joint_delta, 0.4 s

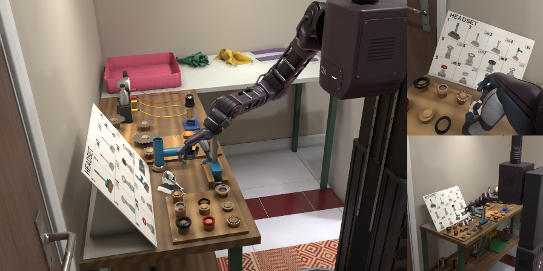R joints 11 37 -36 112 14 -57 66, 468 -116 920, 13 38 -92, 98 -20 6, 31, tips 13 9 91, 13 69 91, 5 37 62, -8 34 56, -18 33 50. Torso joints 799. Base. Camera 611 913 1557, -15 -88 -46, -98 19 -4

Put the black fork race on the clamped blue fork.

R386375540431310558653500t500500500i500500500m500500501r500500500l500500500
